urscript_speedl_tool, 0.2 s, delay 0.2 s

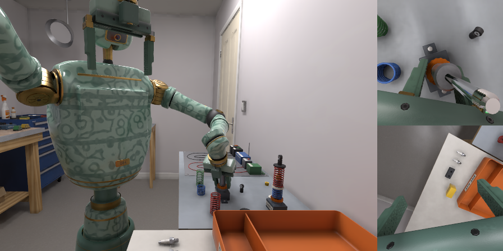R -140 -62 448, 0 100 0, 76 0 65, 110. L 141 327 777, 23 88 41, 88 -1 -47, 39. Base. Camera 1242, 0 13 99, 100 -3 0

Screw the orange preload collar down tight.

speedl(in_tool([0.000, 0.000, 0.000, 0.00, 0.00, 0.00]), a=5) # right
rq_move(0) # right
speedl(in_tool([-0.001, -0.004, 0.000, -1.02, 0.01, 1.89]), a=5) # left
rq_move(176) # left
set_base([0.000, 0.000, 0.00])
